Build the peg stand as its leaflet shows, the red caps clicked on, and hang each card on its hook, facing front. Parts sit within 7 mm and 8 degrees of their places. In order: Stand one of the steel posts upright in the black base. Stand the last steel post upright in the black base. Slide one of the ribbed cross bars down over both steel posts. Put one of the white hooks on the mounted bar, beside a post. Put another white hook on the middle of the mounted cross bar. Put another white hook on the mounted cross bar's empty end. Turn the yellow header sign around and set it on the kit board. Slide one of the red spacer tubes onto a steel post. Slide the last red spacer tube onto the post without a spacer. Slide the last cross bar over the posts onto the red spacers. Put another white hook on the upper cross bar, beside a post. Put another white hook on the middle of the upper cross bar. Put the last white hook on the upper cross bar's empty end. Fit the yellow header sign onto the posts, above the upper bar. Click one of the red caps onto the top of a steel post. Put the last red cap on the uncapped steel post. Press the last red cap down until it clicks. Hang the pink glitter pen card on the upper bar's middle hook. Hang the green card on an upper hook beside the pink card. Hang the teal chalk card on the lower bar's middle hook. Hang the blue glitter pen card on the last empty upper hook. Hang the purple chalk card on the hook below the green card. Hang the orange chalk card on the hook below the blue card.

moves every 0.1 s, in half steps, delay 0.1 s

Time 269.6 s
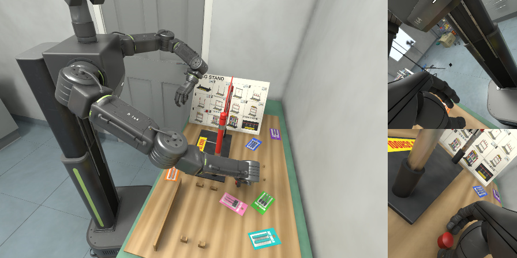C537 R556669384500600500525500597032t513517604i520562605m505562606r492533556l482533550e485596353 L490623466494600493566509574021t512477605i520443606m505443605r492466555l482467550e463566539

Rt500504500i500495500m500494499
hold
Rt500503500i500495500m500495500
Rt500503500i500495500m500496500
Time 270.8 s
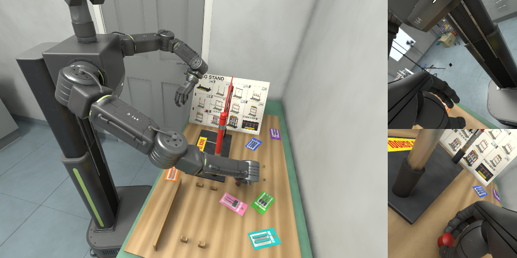C537 R556669384500600500525500597016t513524604i520552605m505552605r492533555l482533550e485596353 L490623466494600493566509574021t512477605i520443606m505443605r492466555l482467550e463566539

R496498500t502519494i498489497m499490496l501500498
Rr500500498
Rr500500498l500500498
Rr500500498l500500498
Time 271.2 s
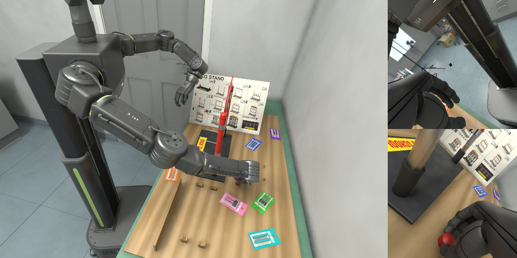C537 R556670384500600500525500597014t513525604i520552605m505551605r492533552l483533547e485596353 L490623466494600493566509574021t512477605i520443606m505443605r492466555l482467550e463566539

hold
Rr500500498l500500498
R496490500
R496474500
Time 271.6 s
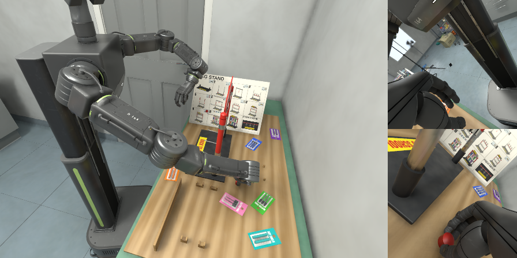C537 R556669384500600500525500597014t513524604i520552605m504551605r492533549l482533544e485596353 L490623466494600493566509574021t512477605i520443606m505443605r492466555l482467550e463566539

R498450500
R498424500t503519493r499501499l500501499
R500402506e503446458
R503384512
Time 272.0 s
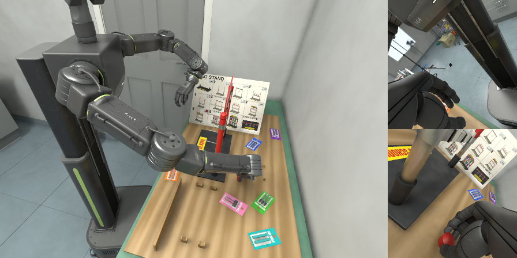C537 R556661384501600500525500597014t513524604i520552606m504551605r492534548l482534544e485592348 L490623466494600493566509574021t512477605i520443606m505443605r492466555l482467550e463566539

R508374521
R510370529t502519494i498489496r500501499l500501499
R513370537500502502500
R515372543500504502500e517440511
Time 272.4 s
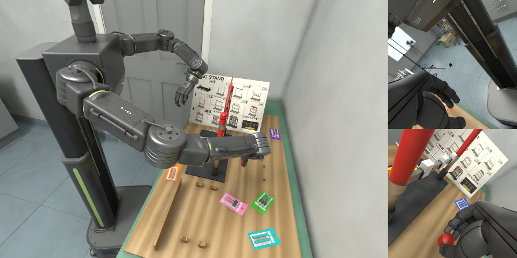C537 R558640388501600500525500597014t513525604i520552606m504551605r491534547l482535543e485582342 L490623466494600493566509574021t512477605i520443606m505443605r492466555l482467550e463566539

R516376551502508502500e524438520
R515380559502510502500t501519493r500502500
R513382567502512502500
R512386573502514502500
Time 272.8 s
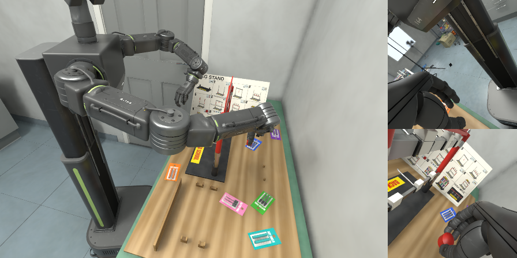C537 R562617398499600500530500595014t513524604i520552606m504551605r492536547l482535542e489569345 L490623466494600493566509574021t512477605i520443606m505443605r492466555l482467550e463566539

R508388578504516502500
R504392582504518504500
R501396586504520502500e520444551
R497400591502520502500e514442555
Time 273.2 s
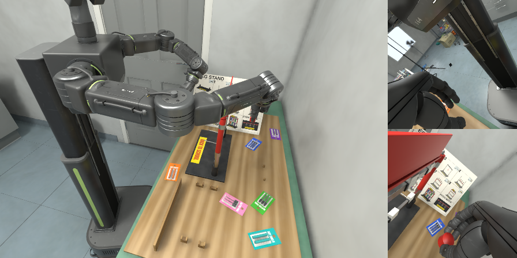C537 R563598412498600502540499592014t513524604i520552606m504551605r492537547l482535542e492560352 L490623466494600493566509574021t512477605i520443606m505443605r492466555l482467550e463566539

R491402595502522500500e512442555
R485406597502524500500e508444558
R480410600502526498500e504442556
R474418602500526496500
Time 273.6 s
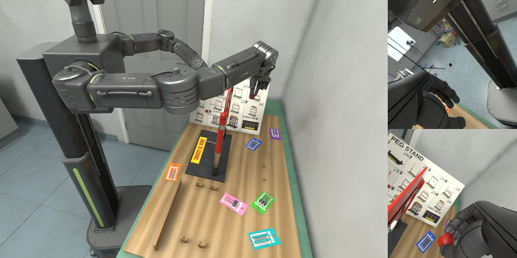C537 R562584426498600503551499586014t513524604i520552606m504551605r492537547l482535542e494552359 L490623466494600493566509574021t512477605i520443606m505443605r492466555l482467550e463566539

R468424607500526496500
R460434611500526496500
R454454612500524494500
R448480612500522494500e493462569
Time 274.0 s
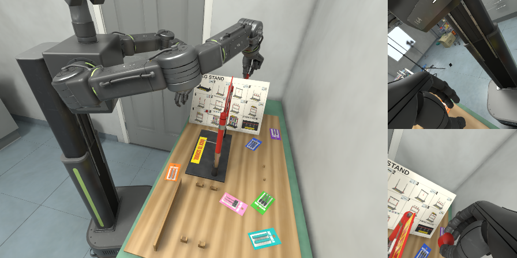C537 R556571447500600503565498576014t513524604i520552605m504551605r492537547l482535542e493541372 L490623466494600493566509574021t512477605i520443606m505443605r492466555l482467550e463566539

R451512596500516496500e497478560
R459546571e501500542
R473566544e506518524
R486572521
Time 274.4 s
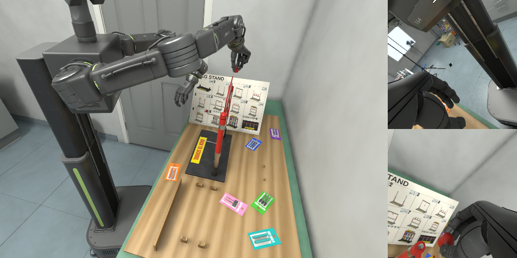C537 R549576461502600502570497571014t513524604i520552605m504551605r492537547l482535542e493539379 L490623466494600493566509574021t512477605i520443606m505443605r492466555l482467550e463566539

R492566507
R494554500
R496538498
hold
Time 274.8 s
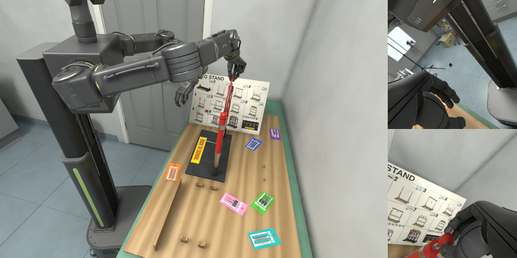C537 R549586463502600502570497571014t513524604i520552605m504551605r492537547l482535542e494542379 L490623466494600493566509574021t512477605i520443606m505443605r492466555l482467550e463566539

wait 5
R498500496
hold
Rm501492497
hold
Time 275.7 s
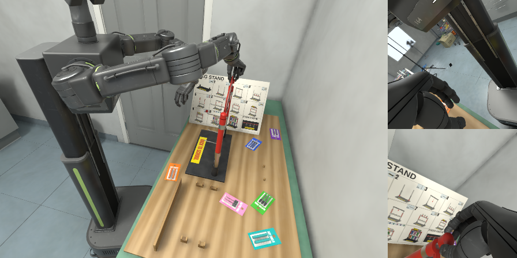C537 R549587463502600502570497572014t513524604i520552605m504551605r492537547l482535542e494543379 L490623466494600493566509574021t512477605i520443606m505443605r492466555l482467550e463566539

R496498496
hold
hold
hold
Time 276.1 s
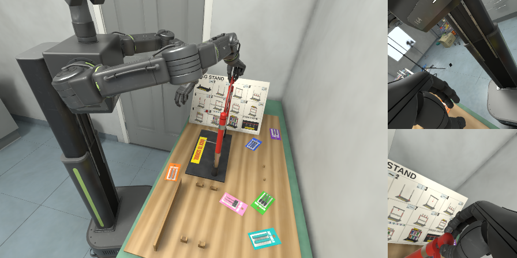C537 R548587462502600502570497572014t513524604i520552605m506552605r492537547l482535542e494543379 L490623466494600493566509574021t512477605i520443606m505443605r492466555l482467550e463566539

R500500498498500504500
R500502498496500506500
R500504500496500506500
R498504500
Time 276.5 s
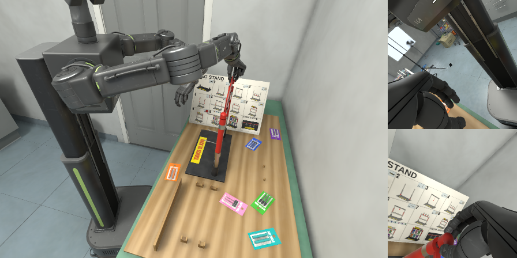C537 R549588462499600501570500571014t513524604i520552605m506552605r492537547l482535542e494544380 L490623466494600493566509574021t512477605i520443606m505443605r492466555l482467550e463566539

R498506498
R498508496
R498508496
R498510496
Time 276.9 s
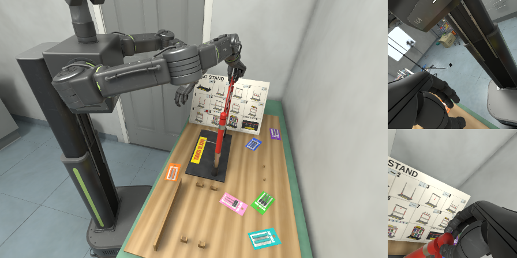C537 R549589462499600500570501572014t513524604i520552605m506552605r492537547l482535542e495544381 L490623466494600493566509574021t512477605i520443606m505443605r492466555l482467550e463566539

R496510496
R496510496
hold
R498504498
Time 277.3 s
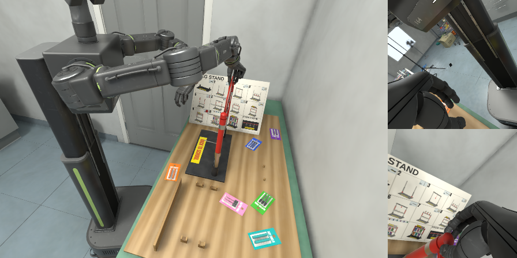C537 R549591462499600500570500572014t513524604i520552605m506552605r492537547l482535542e495545380 L490623466494600493566509574021t512477605i520443606m505443605r492466555l482467550e463566539

hold
R498498498
hold
hold
hold
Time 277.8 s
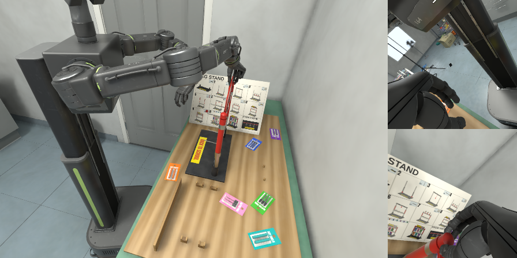C537 R549591462499600500570500572014t513524604i520552605m506552605r492537547l482535542e495545380 L490623466494600493566509574021t512477605i520443606m505443605r492466555l482467550e463566539

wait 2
R498500498t503517494i499490496
Rt501508498i499496498m499496498
Rt499500500i500501500m500501500
Rt499499500
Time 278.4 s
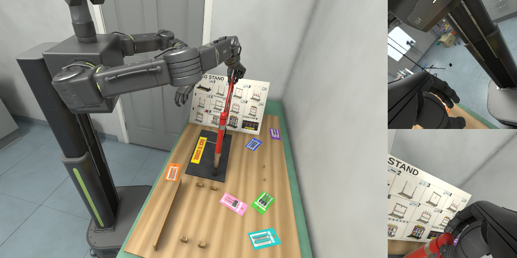C537 R549591462499600500570501571015t513523604i520552605m505551605r492537547l482535542e495545380 L490623466494600493566509574021t512477605i520443606m505443605r492466555l482467550e463566539

Rt500499500i500502500m501502500
Rt500498500i500502500m500502500
Rt500497500i500504500m500504500
Rt500492500i500509500m500509500r500498502l500499503
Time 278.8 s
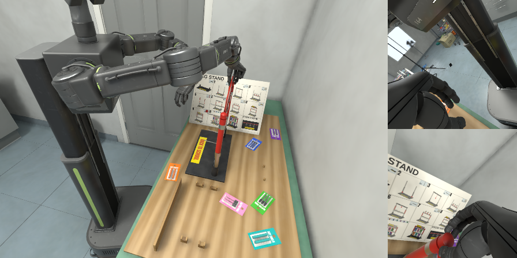C537 R549591462499600500570501572020t513521604i520555605m506554605r492537547l482535542e495545380 L490623466494600493566509574021t512477605i520443606m505443605r492466555l482467550e463566539

Rt500495500m500508500r500499503
Ri500505500r500499504l501498505
Rm499502500r500499503l500499502
R496490498r500498503
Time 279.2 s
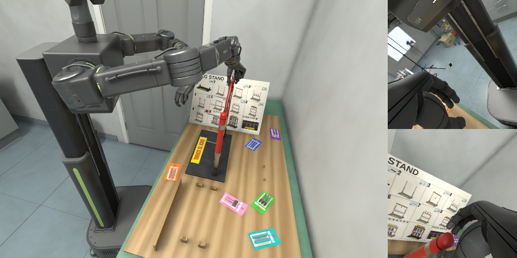C537 R549591462499600500570501572034t513516604i520562605m506562605r492535550l482534546e495545380 L490623466494600493566509574021t512477605i520443606m505443605r492466555l482467550e463566539

R496478498r500499503l500500501
R496470498r500499503
R494470496
R494476496500500498500r500500502l501500501
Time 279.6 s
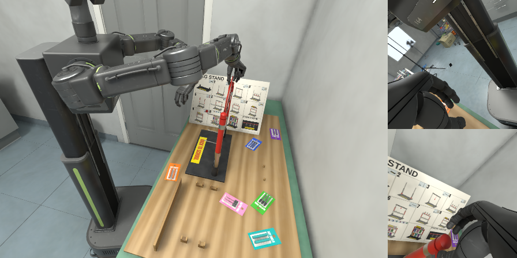C537 R549588462499600500570501571034t513516604i520563605m505563605r492533554l482533548e494544380 L490623466494600493566509574021t512477605i520443606m505443605r492466555l482467550e463566539

Rl500500501
R496492496l500500501
Rl500500502
hold
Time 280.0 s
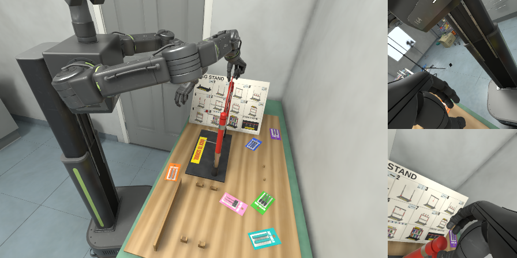C537 R548585462500600500570500571034t513516604i520563605m505563605r492533556l482533549e494543380 L490623466494600493566509574021t512477605i520443606m505443605r492466555l482467550e463566539

Rt500501500i500499500m500499500
Rt500505500i500495500m500495500
hold
Rt500504500i500495500m500495500
Rt500504500i500495500m500495500
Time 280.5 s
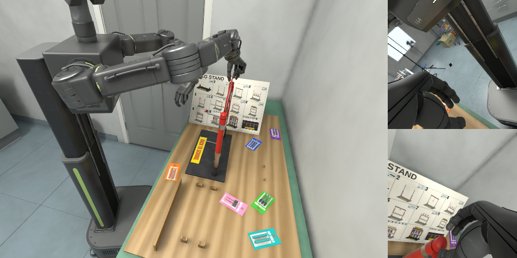C537 R548585462500600500570500571026t513520604i520558605m505559605r492534556l482533550e494543380 L490623466494600493566509574021t512477605i520443606m505443605r492466555l482467550e463566539

Ri500495500m500495500
Rt500504500i500495500m500495500
Rt500504500i500495500m500495500
Rt500504500i500495500m500495500
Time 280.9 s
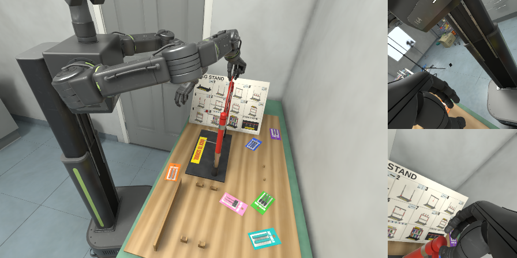C537 R548585462500600500570500571017t513523604i520553605m505553605r492534556l482533550e494543380 L490623466494600493566509574021t512477605i520443606m505443605r492466555l482467550e463566539

Rt500504500i500495500m500495500
Rt500504500i500497500
Rt500504500
Rt500501500i500499500
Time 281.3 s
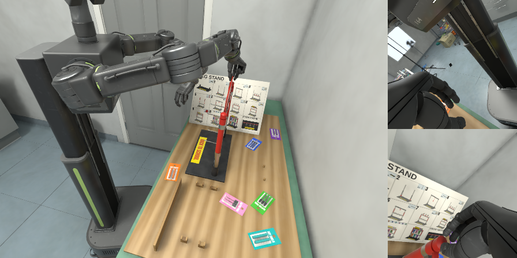C537 R548585462500600500570500571006t513528604i520547606m505547605r492534556l482533550e494543380 L490623466494600493566509574021t512477605i520443606m505443605r492466555l482467550e463566539

Rt500505499i499497499m500497499r500500499l500500499
Rt500502500i500500499m501500500r500501500l501500500
Ri500501500m500501500
hold
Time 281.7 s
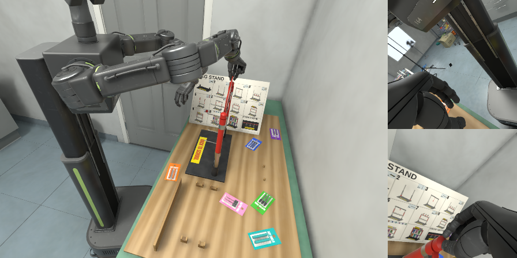C537 R548585462500600500570500571002t513532604i520547605m505547605r492534556l483533550e494543380 L490623466494600493566509574021t512477605i520443606m505443605r492466555l482467550e463566539

hold
R496500498
R496504498500500498500r500499500
R496508498
R498510498
R498510498
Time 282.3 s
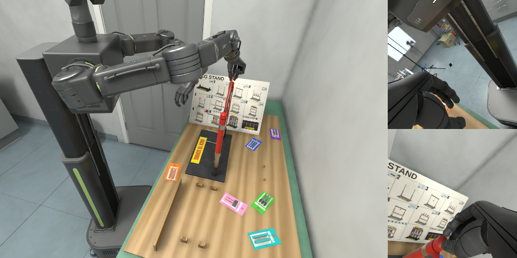C537 R548586462500600500570500572003t513531604i520547605m505547605r492534556l483533550e494543380 L490623466494600493566509574021t512477605i520443606m505443605r492466555l482467550e463566539

R498510498
R498508496
R498498498
hold
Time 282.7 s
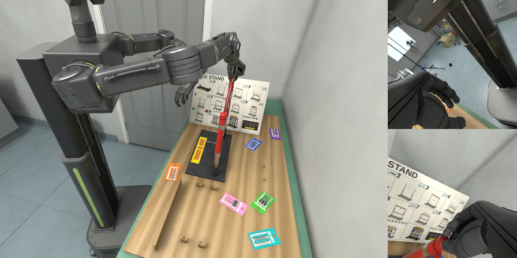C537 R548588462500600500570499571002t513531604i520547605m505546604r492533556l483533550e494544380 L490623466494600493566509574021t512477605i520443606m505443605r492466555l482467550e463566539

R498498498
hold
Rm501501501
hold
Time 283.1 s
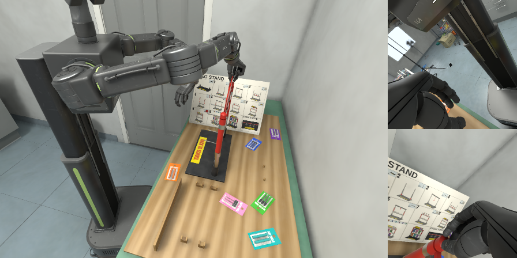C537 R548587462500600500570500571003t513531604i520547605m505547605r492533556l483533550e494544380 L490623466494600493566509574021t512477605i520443606m505443605r492466555l482467550e463566539

hold
R498500496
R498506496
R498512496
R498516498m500502501
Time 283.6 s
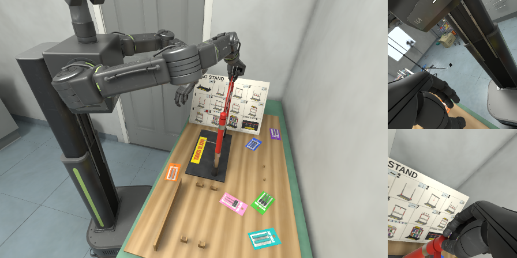C537 R548588462501600500570499571002t513531604i520547605m506546604r492533556l483533550e495544380 L490623466494600493566509574021t512477605i520443606m505443605r492466555l482467550e463566539

R498520496
R498524496m500504503
R498524496
R500526496m500505504
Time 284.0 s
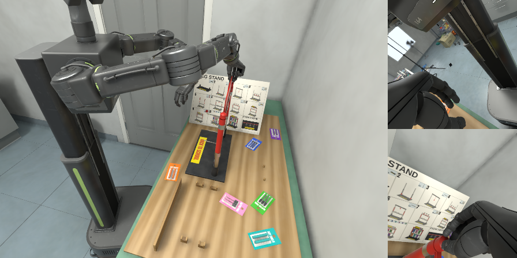C537 R548588462501600501570499571002t513531604i520547605m505545603r492533556l483533550e495545380 L489623466495600493566509574021t512477605i520443606m505443605r492466555l482467550e463566539

R500528498
hold
R500530498t500501500m500506505
Rm500507505
hold
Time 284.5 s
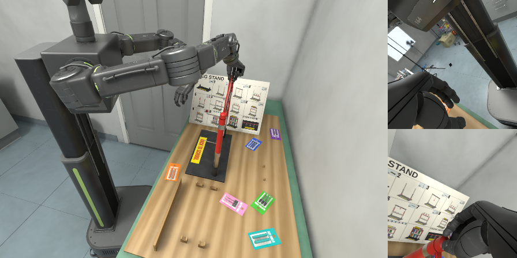C537 R548588462502600501570498571002t512531604i520547605m505545603r492533556l483533550e495545380 L489623466495600493566509574021t512477605i520443606m505443605r492466555l482467550e463566539

Rm500508506
hold
Rt501501500m500509506
R500530496m501510507
R500510496
R500480496t501502500m501511507
R500470496m501512507
R498472498
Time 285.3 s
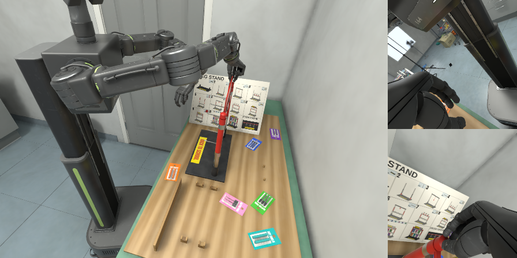C537 R549586462500600500570500571005t513532604i520547605m506553609r492533556l483533550e494544380 L490623466494600493566509574021t512477605i520443606m505443605r492466555l482467550e463566539

Rt500499500m500499499
Rm500493495
Rm499492495
hold
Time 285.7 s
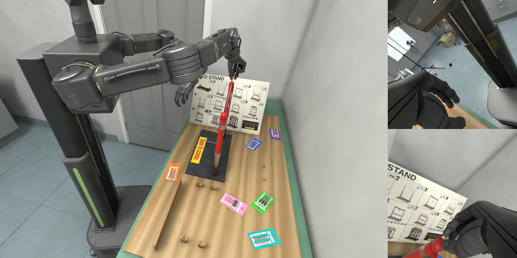C537 R548584462500600500570500572004t513532604i520547605m506550607r492533556l483533550e494543380 L490623466495600493566509574021t512477605i520443606m505443605r492466555l482467550e463566539

Rm500498499
hold
R498500498
hold
R498500498
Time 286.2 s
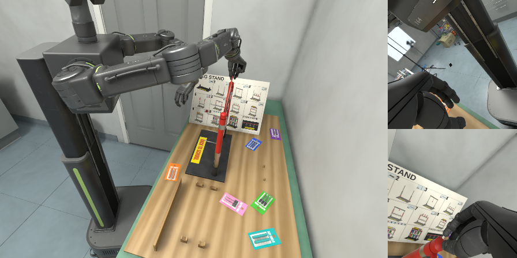C537 R548584462500600500570500571003t513532604i520547605m506547605r492533556l483533550e494543380 L490623466494600493566509574021t512477605i520443606m505443605r492466555l482467550e463566539

hold
hold
hold
R496484498
R498466496
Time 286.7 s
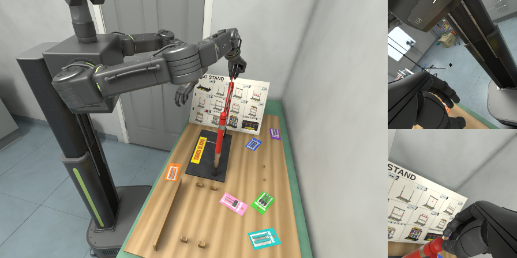C537 R548584462500600500570500571003t513532604i520547605m506547605r492533556l483533550e494543380 L490623466494600493566509574021t512477605i520443606m505443605r492466555l482467550e463566539

R503444484
R509434465
R523444432504498502500e495486462
R533466403t500497500i500503500m500503500e497500440
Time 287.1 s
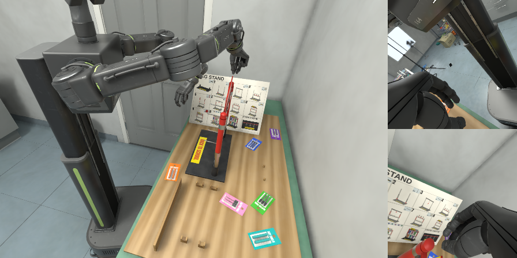C537 R550574458500600500570499572003t513532604i520547605m506547605r492533556l483533550e493540378 L490623466494600493566509574021t512477605i520443606m505443605r492466555l482467550e463566539

R537492381506498502500t500491500i500508500m500508500e498514418
R534512373t500486500i500513500m500514500e497524414
R528530371504498502500t500483500i500517500m500517500e493532410
R523540376504498502500t500482500i500518500m500518500e489540413
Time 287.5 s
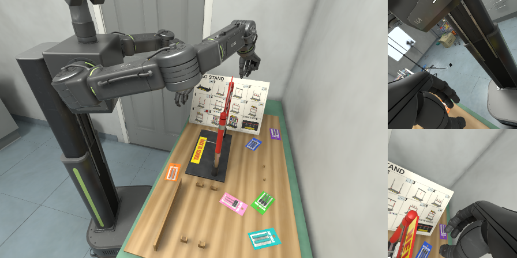C537 R557575438500600504569498572029t513519605i520560605m506561605r492533556l483533550e493543363 L490623466494600493566509574021t512477605i520443606m505443605r492466555l482467550e463566539

R517550378504498502500e485542415
R513556381502498502500
R507564385502498502500
R503570387502496502500
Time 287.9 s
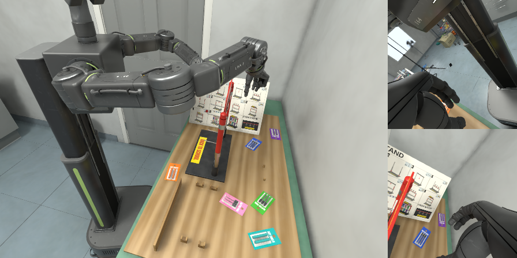C537 R560583420499600506568497573053t513507605i520572605m506572605r492533556l483533550e490548351 L490623466494600493566509574021t512477605i520443606m505443605r492466555l482467550e463566539

R498576392
R496580394500496500500
R492582400500496500500e472542446
R489586403498496500500
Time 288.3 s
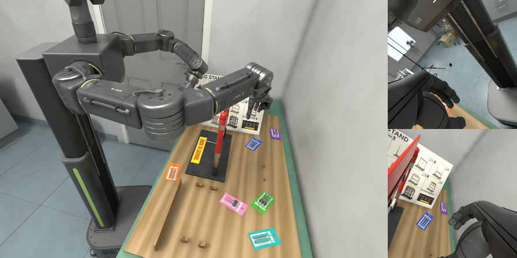C537 R560598399498600507566496575054t513506604i520572605m506573605r492533556l483533550e484559336 L490623466494600493566509574021t512477605i520443606m505443605r492466555l482467550e463566539

R485590407498496500500
R481594411498496500500
R479598415498494498500
R476600420496494498500
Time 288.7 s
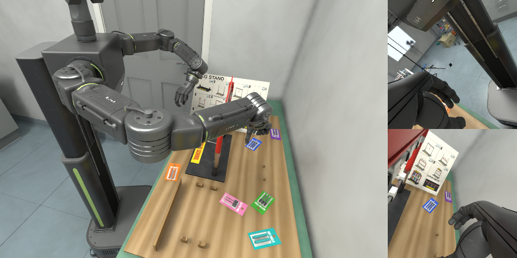C537 R557614384498600506564497577054t513506604i520572605m506573605r492533556l483533550e479566328 L490623466494600493566509574021t512477605i520443606m505443605r492466555l482467550e463566539

R474604424496494498500
R472604428e474540478
R473608432496496498500e479538484
R471610436496494498500
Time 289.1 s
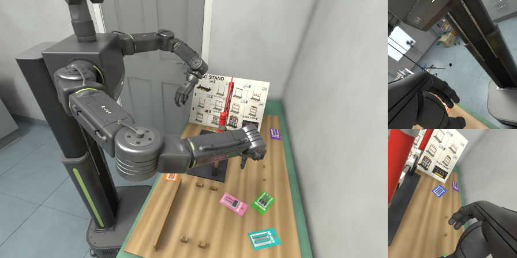C537 R553632371499600504562497579054t513506604i520572605m506573605r492533556l483533550e473573323 L490623466494600493566509574021t512477605i520443606m505443605r492466555l482467550e463566539

R472610444496494498500
R472608450496494498500
R475600460496496498500
R478588470496496498500
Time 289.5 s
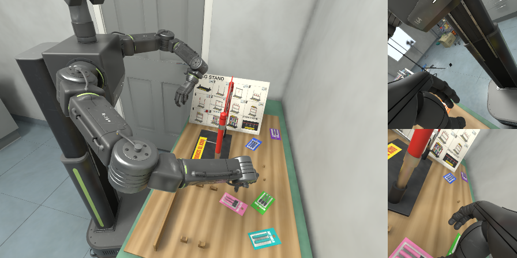C537 R550649362500600502559498581054t513506604i520572605m506573605r492533556l483533550e471579323 L490623466494600493566509574021t512477605i520443606m505443605r492466555l482467550e463566539

R485568481
R489550491496498500500
R494528496
hold
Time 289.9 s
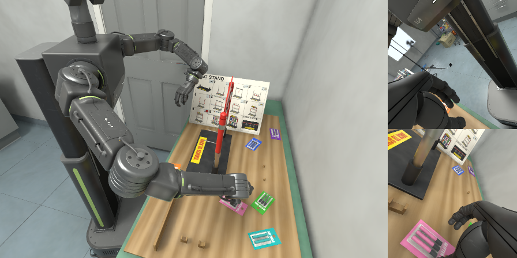C537 R547661359500600500558500582054t513506604i520572605m506573605r492533556l483533550e470586324 L490623466494600493566509574021t512477605i520443606m505443605r492466555l482467550e463566539

hold
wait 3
R498496504
hold
R496496504
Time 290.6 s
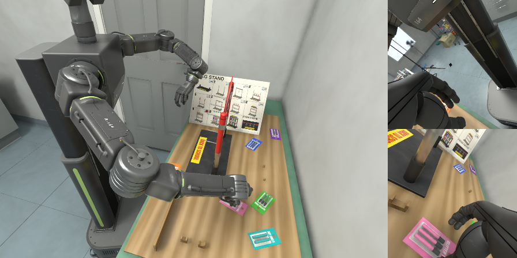C537 R547661359500600500558500582054t513506604i520572605m506573605r492533556l483533550e470586324 L490623466494600493566509574021t512477605i520443606m505443605r492466555l482467550e463566539

R496496502
hold
hold
hold
R500514502t500502500m500499500
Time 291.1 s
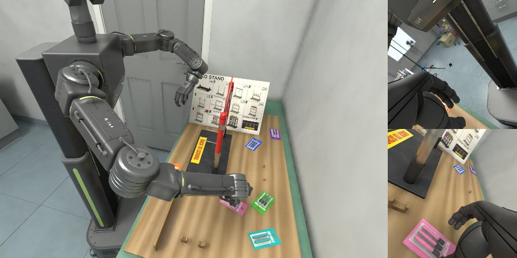C537 R547661359500600500558500582054t513506604i520572605m506573605r492533556l483533550e470586324 L490623466494600493566509574021t512477605i520443606m505443605r492466555l482467550e463566539

R500530502502500498500t500508500i500496500m500496500r500500499l500500499
R500538502t500502500i500498500m500498500l499500500e512522521
R498538500t500506500i500497500m500497500
R498530500t500498500i500501500m499500500
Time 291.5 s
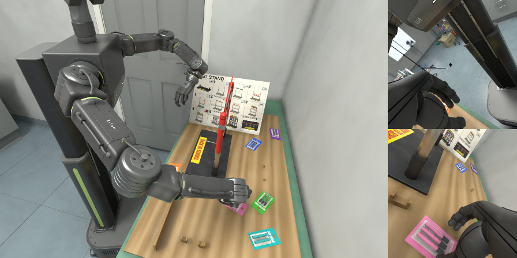C537 R548667359500600501558499582047t513510605i520570605m506570605r492533555l482533550e471589327 L490623466494600493566509574021t512477605i520443606m505443605r492466555l482467550e463566539

R496524502i500501500l501500500
Ri500501500m500501500l501500500
Rr500500501
R498500500
